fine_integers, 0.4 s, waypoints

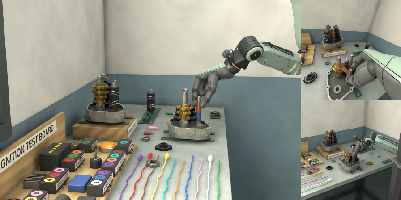R 311 280 129, 13 40 -91, 96 -26 2, 3, tips 20 41 149, 21 72 150, 8 54 76, -13 52 67. Base. Camera -426 1607 457, 57 -79 -21, -81 -59 0
31113,27997,12934,-22639,-17347,-5146,293,1965,4126,14881,2141,7246,15018,823,5413,7593,-1342,5223,6747,0,0,0

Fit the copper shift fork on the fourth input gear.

31103,27950,13032,-22638,-17345,-5149,564,1925,3876,14914,2123,7461,15056,819,5333,7649,-1341,5231,6750,-13,0,0
